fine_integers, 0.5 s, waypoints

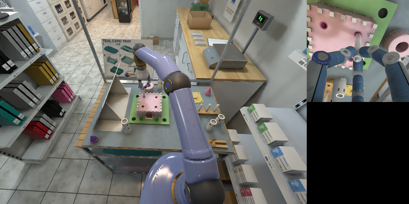R 626 241 188, -1 -1 -100, 96 -27 -1, 8, tips 0 -12 146, 10 6 146, -10 6 146. Base. Camera 17 153 758, 64 2 -77, 3 -100 0
62568,24114,18827,-25032,-18978,202,761,0,-1220,14608,958,552,14601,-1037,636,14620,0,0,0

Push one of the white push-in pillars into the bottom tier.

62584,24162,15918,-25028,-18980,192,0,0,424,13662,-1068,-604,13136,963,-764,13221,0,-2,0
